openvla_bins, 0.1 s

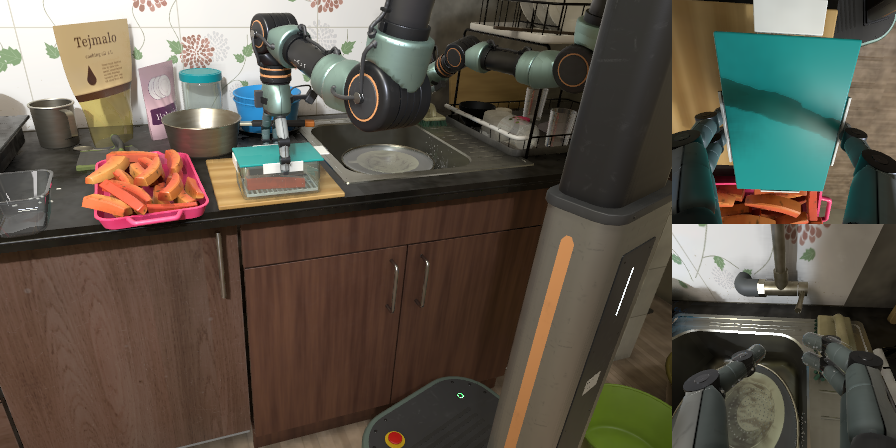R 229 -393 1431, -38 14 91, 90 -17 40, 40, tips 0 -29 145, 12 28 146, -12 28 146. L -119 -140 998, -3 89 46, 32 44 -84, 112, tips 0 64 147, 12 -65 147, -12 -65 148. Base. Camera 1238, 3 -89 -46

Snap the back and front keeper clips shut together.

128 128 128 128 128 128 81 128 128 128 128 128 128 128 128 128 128 128 128 128 128 128 195 128 133 128 128 124 128 128 123 128 128 128 128
